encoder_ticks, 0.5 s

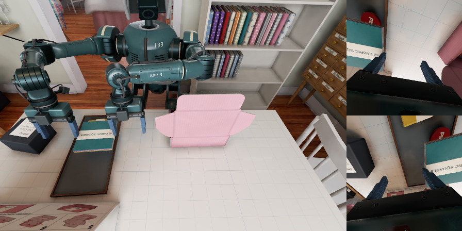R joints 104 37 -91 76 92 -91 30, 584 -228 114, 21 0 -98, -15 99 -3, 93. L joints 105 8 -90 71 91 -94 72, 544 7 115, 21 6 -98, -17 98 2, 93. Torso joints 266. Base. Camera 882 180 584, -68 -3 -74, -8 100 3
3232,2473,1011,2915,3092,1018,2389,93,3239,2140,1022,2855,3079,981,2870,93,266,0,0,2048

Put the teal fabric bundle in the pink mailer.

3254,2532,1036,3218,3128,1003,2644,95,3264,2327,1046,3221,3125,970,3039,95,266,0,0,2048
